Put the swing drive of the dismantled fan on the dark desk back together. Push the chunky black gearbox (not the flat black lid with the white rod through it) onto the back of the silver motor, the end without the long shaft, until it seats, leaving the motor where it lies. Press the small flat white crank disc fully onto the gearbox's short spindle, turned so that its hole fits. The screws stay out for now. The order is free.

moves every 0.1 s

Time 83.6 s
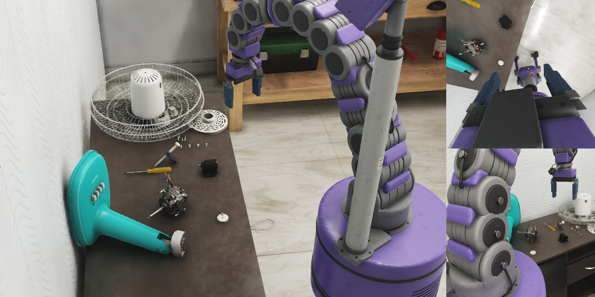C540 R522796666500600500579500561094e553698628

R501499500
R501499500 B501498502
B503493508
B506486517
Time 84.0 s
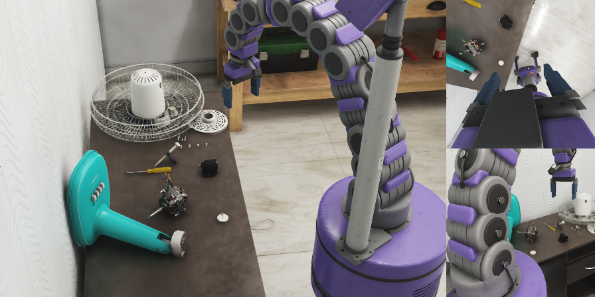C540 R520796666501600500578499563094e553698629

B510478525
B514471533
B517465541
B519461547
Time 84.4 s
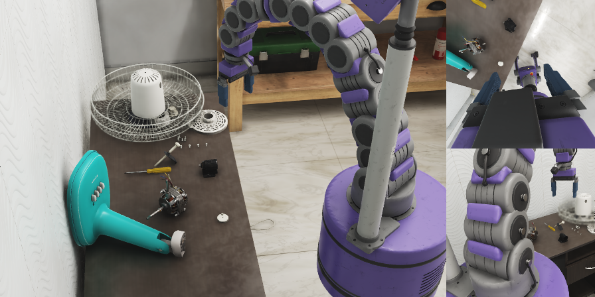C540 R516796669501600500571500571094e553698635

B522456554
B525451559
B527446565
B529444568
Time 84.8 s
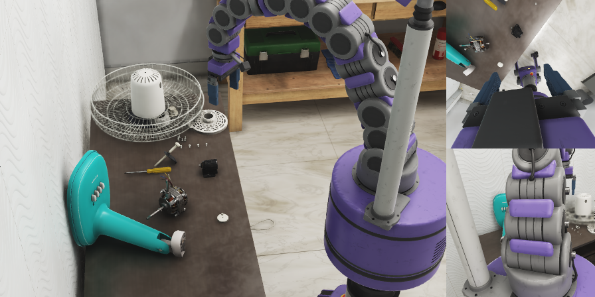C540 R506796672501600500556500583094e549698645

B531441571
B532439574
B532438575
B533437576
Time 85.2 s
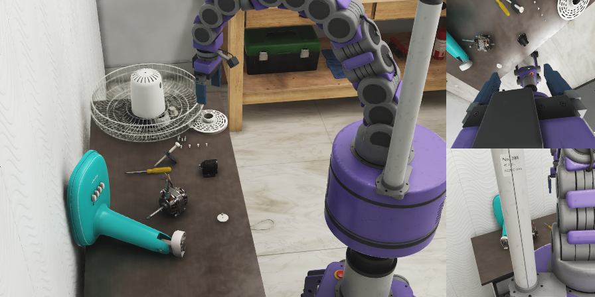C540 R496796673501600500539500592094e542698656

B533438576
B532440573
B531440572
B529443568
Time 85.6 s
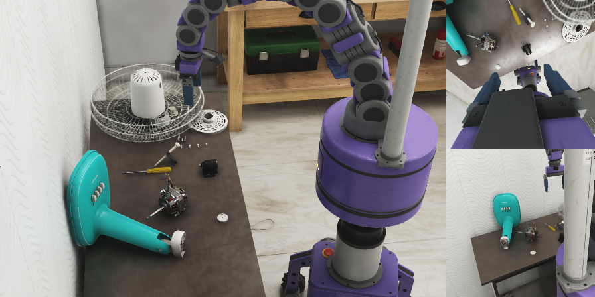C540 R482796672501600500515500599094e532698665

B528446565
B526450560
B523455555
B519461548
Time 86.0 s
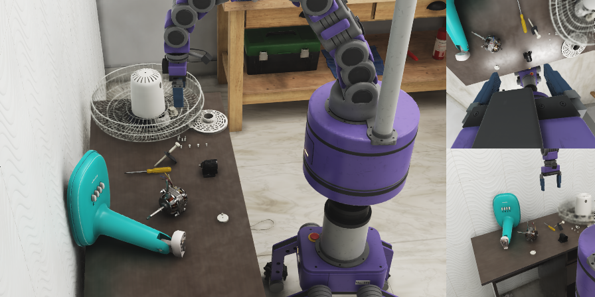C540 R473796669501600500497500600094e523698671

B516466541
B513472533
B510478525
B507485517
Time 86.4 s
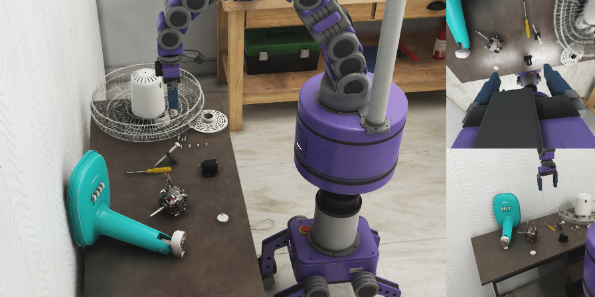C540 R469796667501600500487500599094e518698673

R502498498 B504492510
hold
hold
hold
